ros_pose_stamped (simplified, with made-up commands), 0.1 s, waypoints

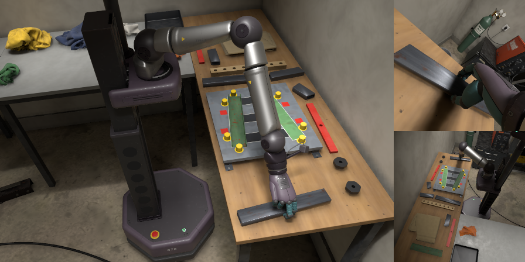R 432 -493 859, 0 1 -100, 9 -100 -1, 44, tips 15 18 124, 24 77 125, 6 77 125, -10 41 58, -21 40 53. Base. Camera 104 -1042 1804, 7 71 -70, 99 -15 -6
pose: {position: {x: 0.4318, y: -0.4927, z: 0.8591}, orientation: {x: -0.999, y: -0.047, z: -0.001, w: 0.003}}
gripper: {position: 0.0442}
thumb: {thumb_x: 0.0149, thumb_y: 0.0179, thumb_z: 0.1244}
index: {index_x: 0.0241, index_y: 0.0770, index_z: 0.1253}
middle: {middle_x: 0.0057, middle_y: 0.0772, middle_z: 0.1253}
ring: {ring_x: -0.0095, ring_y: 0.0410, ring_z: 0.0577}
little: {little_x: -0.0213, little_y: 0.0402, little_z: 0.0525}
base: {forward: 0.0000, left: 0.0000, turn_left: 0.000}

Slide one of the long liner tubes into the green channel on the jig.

pose: {position: {x: 0.4316, y: -0.4935, z: 0.8702}, orientation: {x: -0.999, y: -0.047, z: 0.001, w: -0.001}}
gripper: {position: 0.0300}
thumb: {thumb_x: 0.0190, thumb_y: 0.0607, thumb_z: 0.1084}
index: {index_x: 0.0218, index_y: 0.0523, index_z: 0.1193}
middle: {middle_x: 0.0051, middle_y: 0.0534, middle_z: 0.1173}
ring: {ring_x: -0.0096, ring_y: 0.0413, ring_z: 0.0569}
little: {little_x: -0.0210, little_y: 0.0404, little_z: 0.0523}
base: {forward: -0.0001, left: -0.0003, turn_left: 0.000}
